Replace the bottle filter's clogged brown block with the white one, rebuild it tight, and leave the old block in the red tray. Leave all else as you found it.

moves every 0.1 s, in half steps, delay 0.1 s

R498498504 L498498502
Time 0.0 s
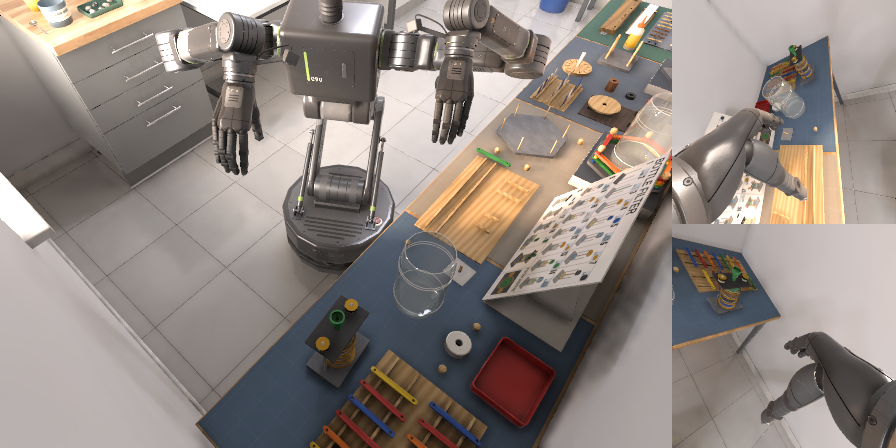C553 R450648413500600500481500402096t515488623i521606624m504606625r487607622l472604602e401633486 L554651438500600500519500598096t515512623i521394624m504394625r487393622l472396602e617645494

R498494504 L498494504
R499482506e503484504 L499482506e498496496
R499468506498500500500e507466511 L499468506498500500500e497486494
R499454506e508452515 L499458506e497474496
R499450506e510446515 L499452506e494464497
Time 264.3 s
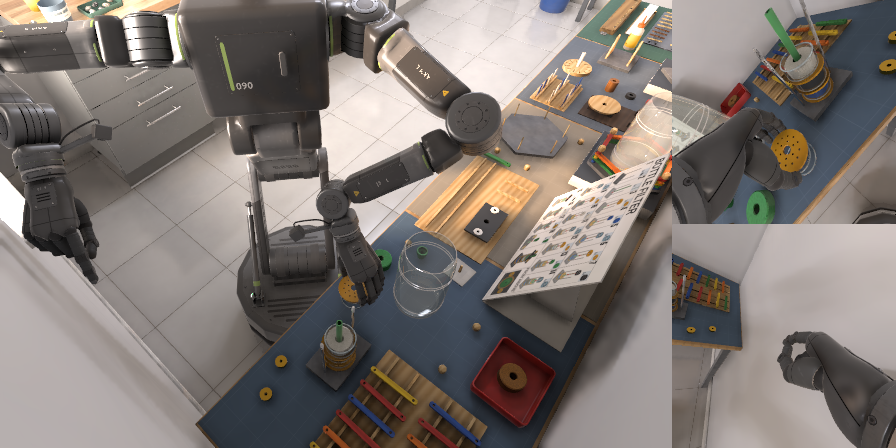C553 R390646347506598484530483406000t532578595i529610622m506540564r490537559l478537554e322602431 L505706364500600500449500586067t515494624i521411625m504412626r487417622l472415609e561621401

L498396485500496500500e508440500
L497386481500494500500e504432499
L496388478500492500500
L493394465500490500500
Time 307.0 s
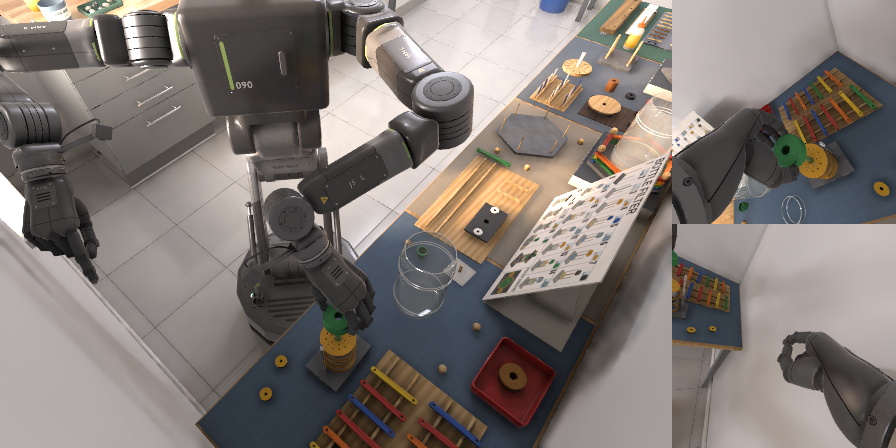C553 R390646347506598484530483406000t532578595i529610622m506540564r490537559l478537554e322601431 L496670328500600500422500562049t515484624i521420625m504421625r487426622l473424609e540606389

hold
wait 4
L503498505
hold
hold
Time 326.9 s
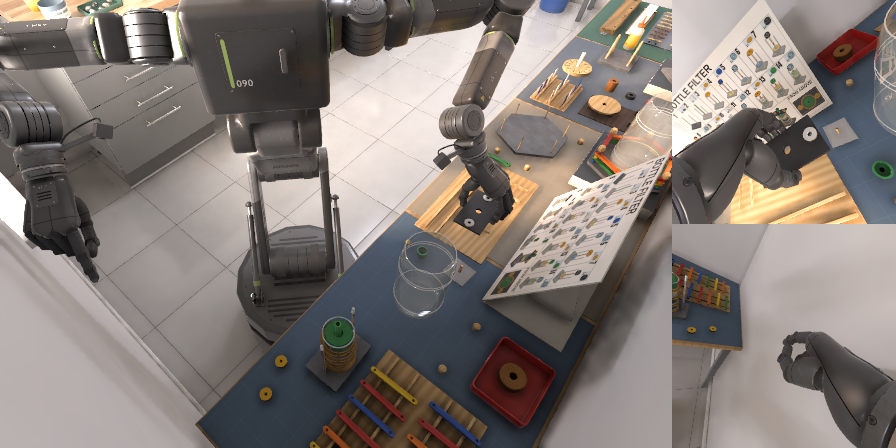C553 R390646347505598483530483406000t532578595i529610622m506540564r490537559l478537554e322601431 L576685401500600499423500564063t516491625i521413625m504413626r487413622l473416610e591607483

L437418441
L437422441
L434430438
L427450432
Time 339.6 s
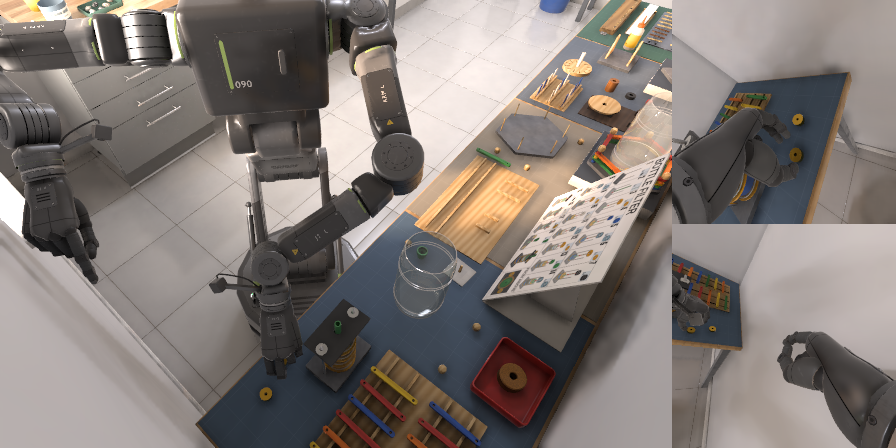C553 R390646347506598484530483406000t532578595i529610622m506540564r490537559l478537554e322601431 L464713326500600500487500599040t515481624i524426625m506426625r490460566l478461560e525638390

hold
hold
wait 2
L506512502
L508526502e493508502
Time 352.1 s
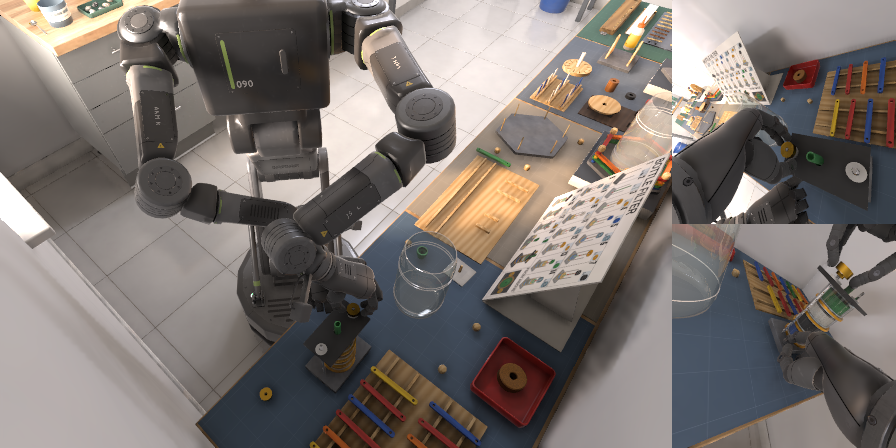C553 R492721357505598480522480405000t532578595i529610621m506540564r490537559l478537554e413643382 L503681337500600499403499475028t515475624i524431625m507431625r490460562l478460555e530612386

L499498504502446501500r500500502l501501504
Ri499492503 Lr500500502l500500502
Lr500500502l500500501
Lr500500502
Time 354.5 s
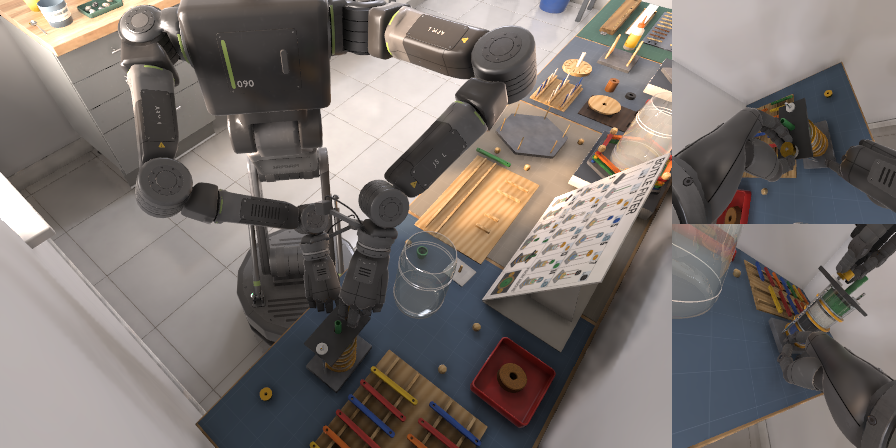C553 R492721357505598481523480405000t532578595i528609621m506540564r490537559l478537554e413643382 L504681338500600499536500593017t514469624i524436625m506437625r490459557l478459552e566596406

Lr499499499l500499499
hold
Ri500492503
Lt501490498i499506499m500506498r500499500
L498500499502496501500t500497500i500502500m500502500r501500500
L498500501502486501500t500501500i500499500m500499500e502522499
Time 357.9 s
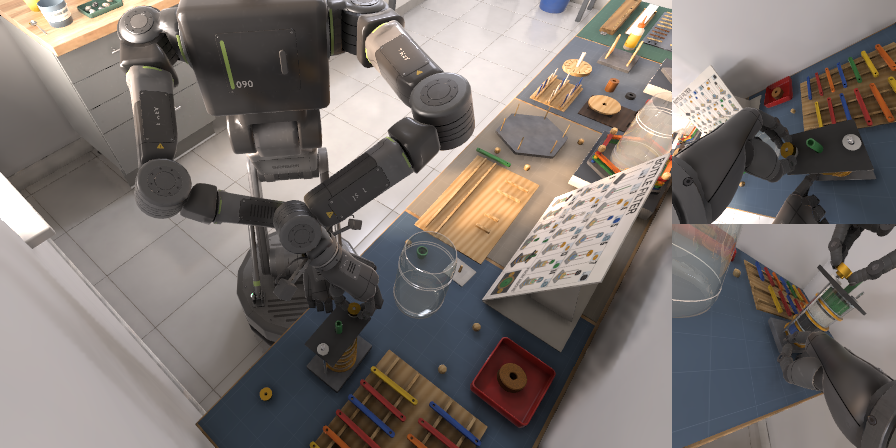C553 R492721357505598481523480405000t532578595i529610621m506540564r490537559l478537554e413644382 L504681338500600500419500559018t516470624i523436625m506437624r490460561l479460555e544605391

L501500502500618500500r500500497l500500498
L499500502500616500500l500500498e581478551
L499500502500616500500t499486496r500499497l500499498
L499500502499614502500
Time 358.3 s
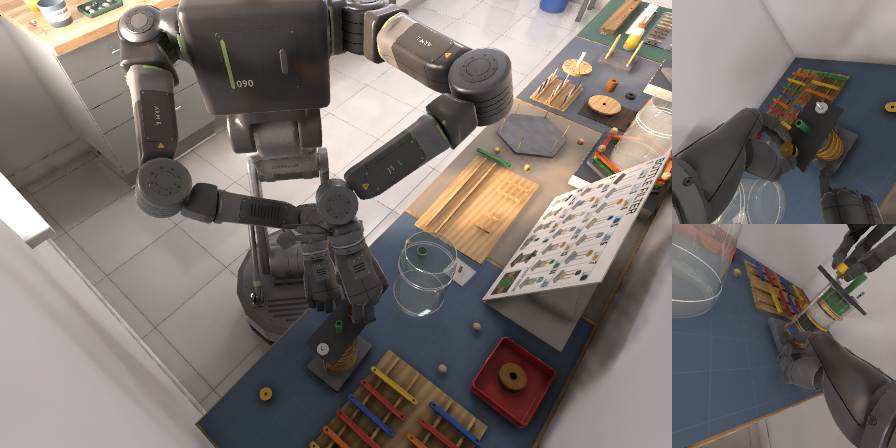C553 R492721357505598481523480405000t532578595i529610621m506540564r490537559l478537554e413644382 L504681338500600500476500597018t517469624i524436625m506437624r491460558l479460553e560601400

L499500504499610502500e552484545
Ri499491503 L499500504499590502500i499508498r499499499l500499498e520464524
L498498501499552502500
hold
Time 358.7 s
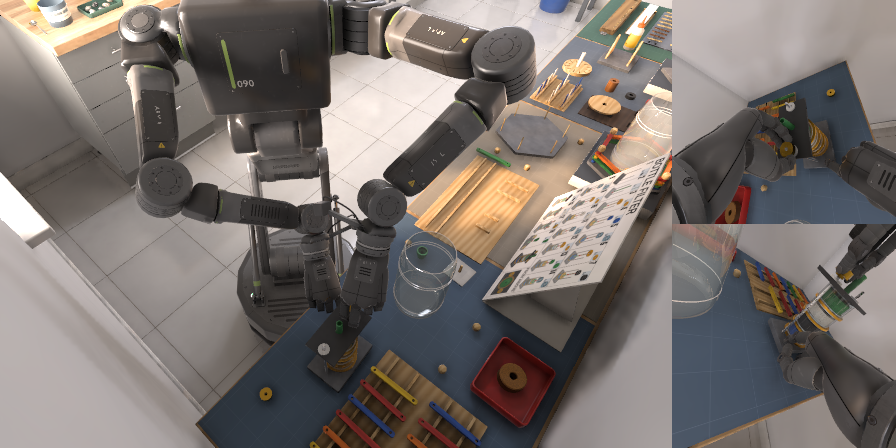C553 R492721357505598481523480405000t532578595i529610621m506540564r490537559l478537554e413644382 L504681338500600500535500594018t516469624i524436625m506436624r490459557l478459551e566595406

L498500501500502500500t499487496m500507497r500498499
hold
hold
Lt500489496i499506498m500506498e502506501
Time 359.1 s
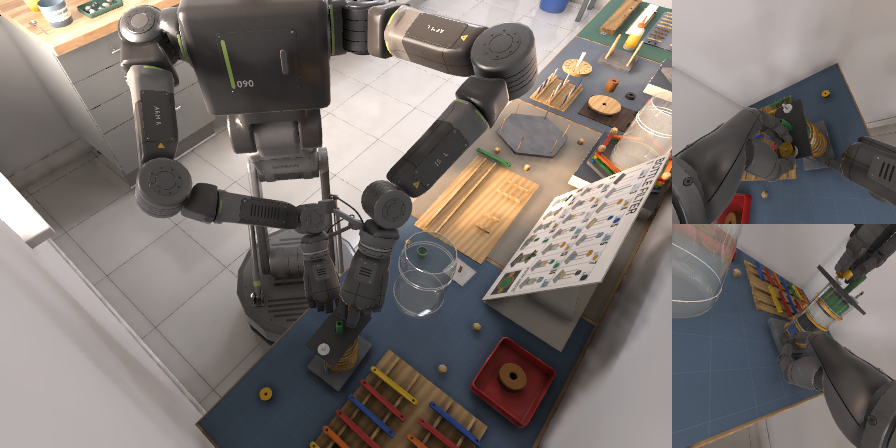C553 R492721357505598481523480405000t532578595i529610621m506540564r490537559l478537554e413644382 L504681338500600500536500593018t515469624i524436625m506436624r490457556l478459551e566595406

L498500501500492500500t500495498i500503499m500503499e506520502
L498500501500454500500t501500500i500499500m500499500e507552498
Ri498492503 L498500501500412500500t500501500
L499498502500388500500t501501500i500498500m500498500
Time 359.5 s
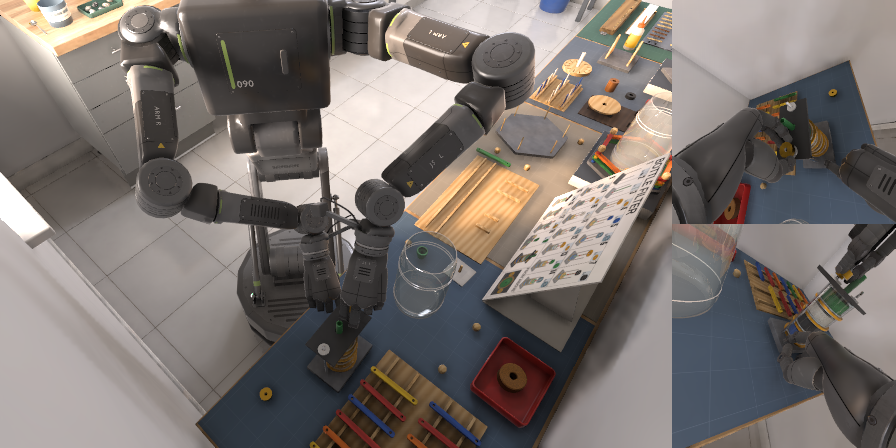C553 R492721357505598481523480405000t532578595i529610621m506540564r490537559l478537554e413644382 L504681338500600500508500600021t515470624i524434625m506434625r490457556l478459551e566603405

L498498499500380500500t501502500i500498500m500499500
L498496499498382499500t501502500i500498500m500498500e424516444
L498496499499382498500t500502500m500499500
L498496499501382498500t500502500r500501501l500500501e406508448
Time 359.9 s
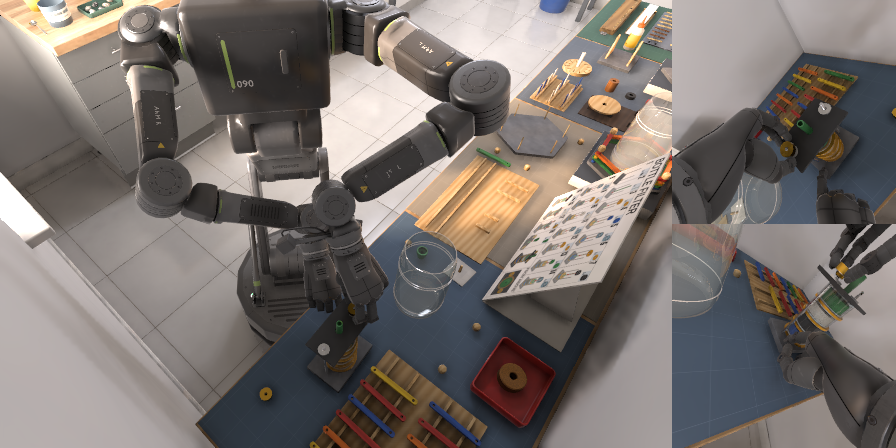C553 R492721357505598481523480405000t532578595i529610622m506540564r490537559l478537554e413644382 L504681338499600499434500575025t515473624i524432625m506432625r490457556l478459551e553607395

L498496499501380498500r500501502
L498496499501382498500t500502500m500499500r500502503l500501503
Ri499492502 L498498501501382498500r500502503e417520471
L498498501500384500500r500502503l500500503e423514477
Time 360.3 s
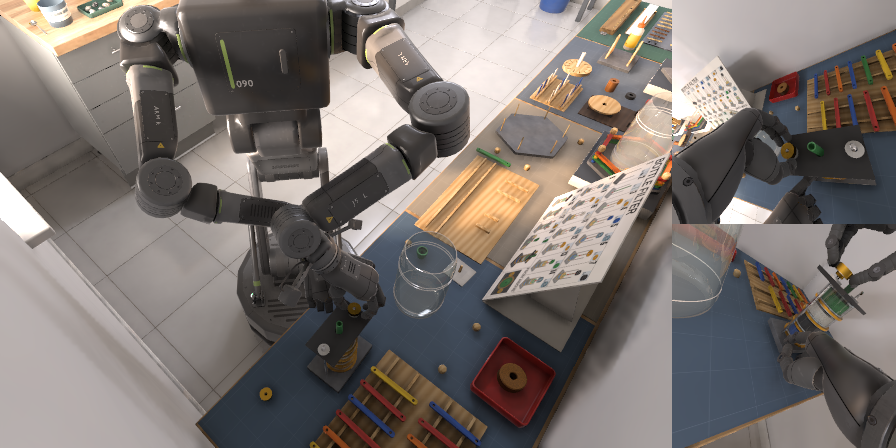C553 R492721357505598481523480405000t532578595i529610622m506540564r490537559l478537554e413644382 L504681338500600500400500503028t515474624i524432625m506432625r490459559l478459553e536612388

L498494501500390500500r500502503l500500503
L497498503500430500500r500500502
L499498502500470500500t500501501r500500502
Lm500499501r500500502l500500502
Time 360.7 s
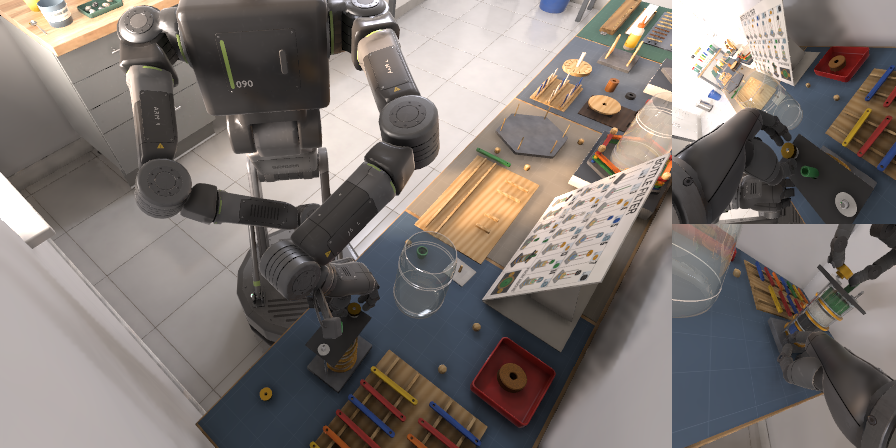C553 R492721357505598481523480405000t532578595i529610621m506540564r490537559l478537554e413644382 L504681338500600500412500452028t515475624i524432625m506432625r490460562l478459556e527615385

Lr500500502
Li499499500r500500502
Lt500494500i499504500m500505500r500499503l501501502
hold
L499498502500502500500t500494500m500506500l501501502
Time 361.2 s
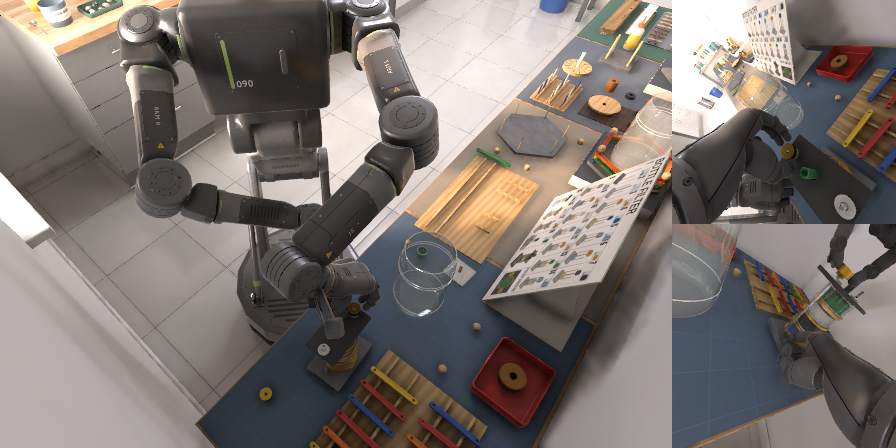C553 R492721357505598481523480405000t532578595i529610621m506540564r490537559l478537554e413644382 L504681338499600500412499452026t515474625i523433625m506433626r490460565l478460558e527615385

Ri499491503 L499498502t500498499i500499500m500501499
L499498502500526500500t501493498i500501500m500502499r500500499l500500499
L500498500500568500500t501487496i500504499m500504498r500500497l500500497e533470507
L501498502500602500500t501485496i499506499m500505498
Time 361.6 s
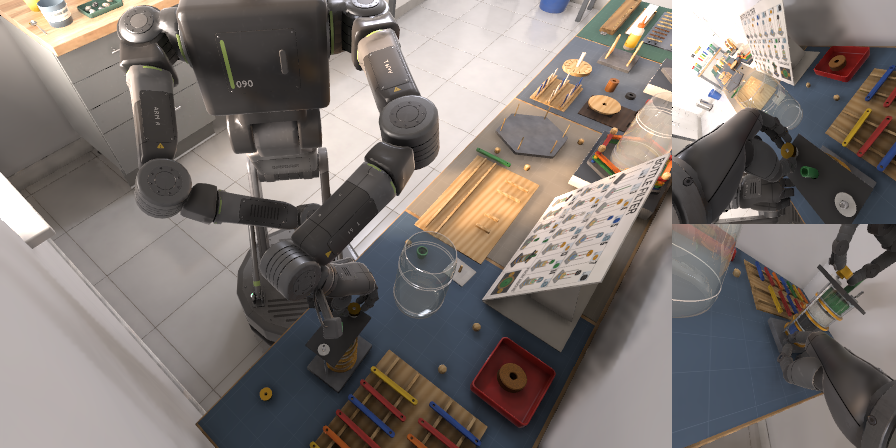C553 R492721357505598481523480405000t532578595i529610621m506540564r490537559l478537554e413644382 L504681338499600500407499463021t516471624i523434625m506436625r490460566l479461559e530613386

L501498502499616498500t500486496i499506498m500506498r500500497l501500497
L501498502498616499500t500485496i499506498r500500497e570464523
L502498501500616500500t500484496i499508498m500507498l501499498
Ri498491504 L501498502500618500500t500484495r500500497l500500498
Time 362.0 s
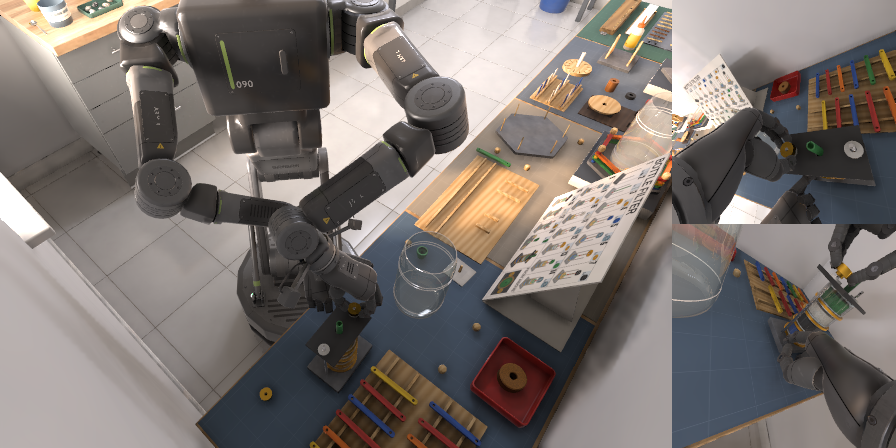C553 R492721357505598481523480405000t532578595i529610621m506540564r490537559l478537554e413644382 L504681338500600500413500548018t516469624i523436625m506437625r490460561l479460555e544605391

L499498502500618500500r500500497l500500498e583474545
L499498502500616500500
L498498501500616500500t499485495m500507497r500499497l500499498e576482554
L498500501500612500500
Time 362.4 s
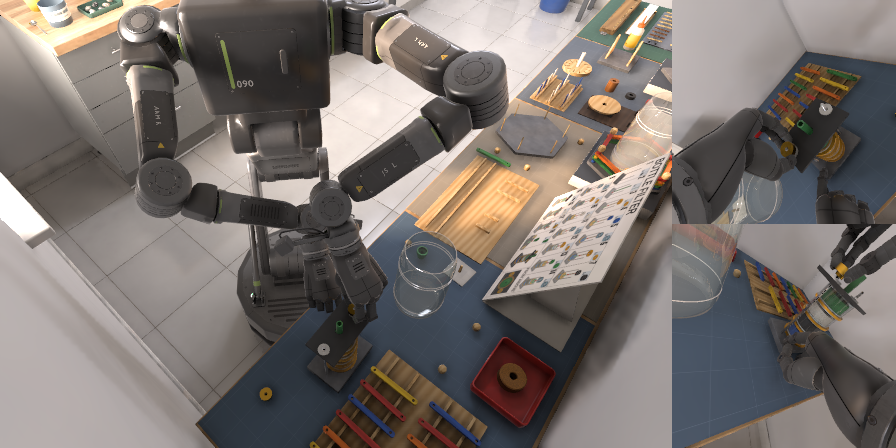C553 R493721357505598481523480405000t532578595i528610622m506540564r490537559l478537554e413644382 L504681338500600500475500597017t517469624i524435625m506437625r491460558l479460553e560601400

L498500501499608502500e552484545
L498500501499592502500r499499499l500499499e526470528
L498498501499554502500
hold
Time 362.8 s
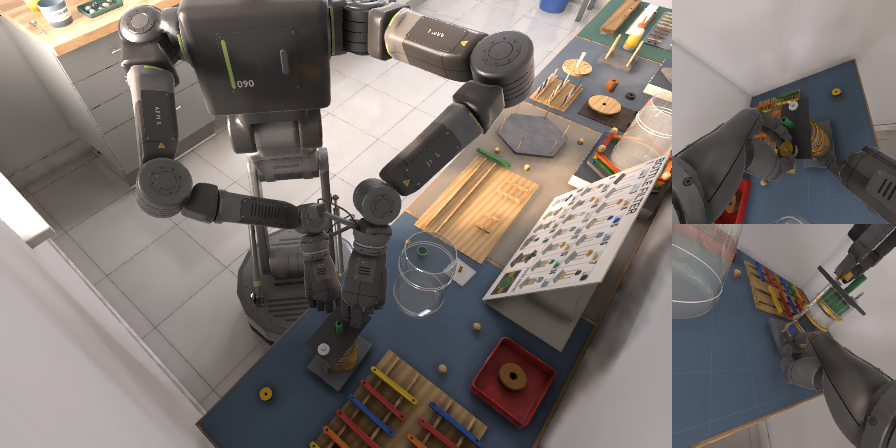C553 R493721357505598481523480405000t532578595i528610622m506540564r490537559l478537554e413644382 L504681338500600499533500595018t516468624i524435625m506436625r490459557l478459552e566596406

Ri500491502 Lt500486496m500509497r500499499
hold
Lt500488496m500508497
Ri499492502 Lt500494499i500503499m500504499
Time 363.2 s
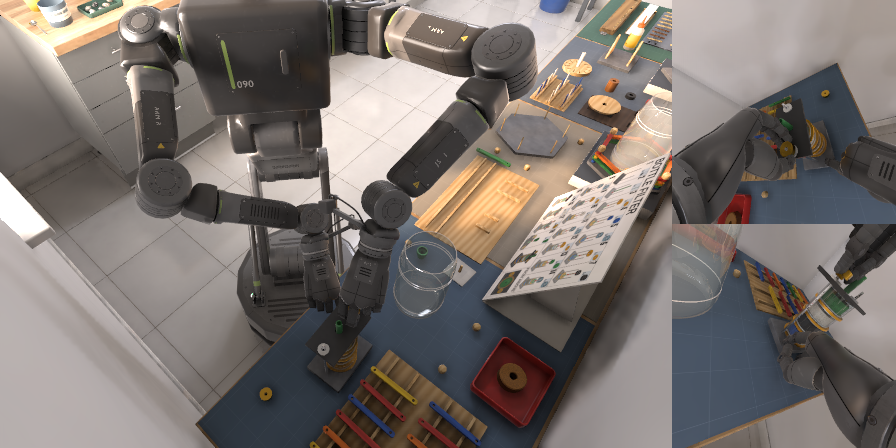C553 R492721357505598481523480405000t532578595i529609621m506540564r490537559l478537554e413644382 L504681338500600499536501593018t515469624i523435625m506436625r490458556l478458551e566596406

Lt500500499i500499500m500499500r500501500e504512501
L496500501502466501500t500501500e505542497
L498500501502422501500t500501500i500498500m500498500e495560486
L498498499500390500500t500502500i500498500m500498500
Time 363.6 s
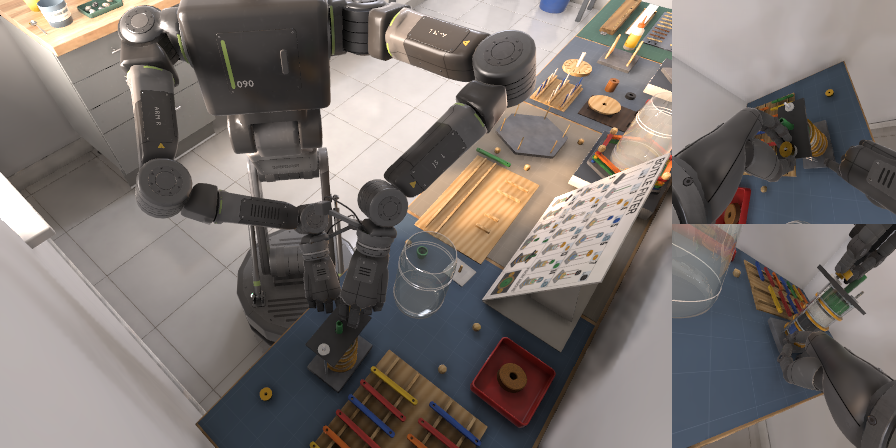C553 R492721357505598481523480405000t532578595i529610621m506540564r490537559l478537554e413644382 L504681338500600500505500600023t515470624i524433626m506433626r490459556l478458551e567602406

L499498498498380499500t500503500i500497500m500498499e443528449
L497498497498378499500i499497500
L499498498500380500500t500503500i500499500m500499500r500500502l500501501e416516444
Ri498491503 L498498499500378500500r500500504l500501504e409514446
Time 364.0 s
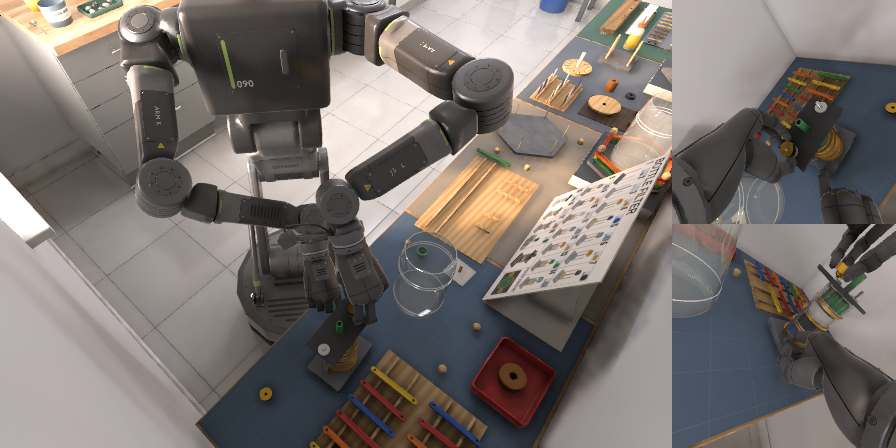C553 R492721357505598481523480405000t532578595i529610621m506540564r490537559l478537554e413644382 L504681338499600500431499573028t515473624i523430626m506431625r490459557l478459552e554607396

L498496499501378498500r500499505l500501503e405514451
L497498503501378498500t500501500r500501506l501501506
Ri499491504 L498494501501380498500l501501504e415524469
L498498501501380498500m500499500r500502503l501501503e418516475
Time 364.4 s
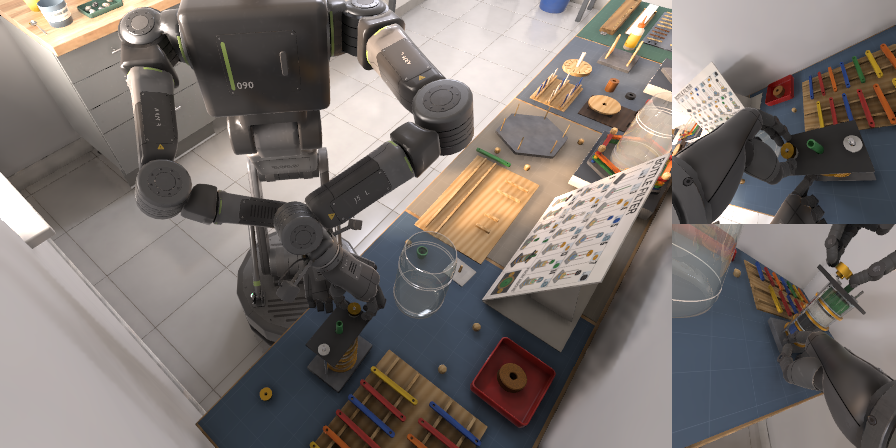C553 R492721357505598481523480405000t532578595i529610621m506540564r490537559l478537554e413644382 L504681338499600500400499509028t515474624i524431626m506431625r490460563l479460557e537611388

L498498501500382500500r500500502l500500502
L497500503500414500500r500500502l500500501
Ri499493502 L499498504500458500500l500500501
Ri499492502
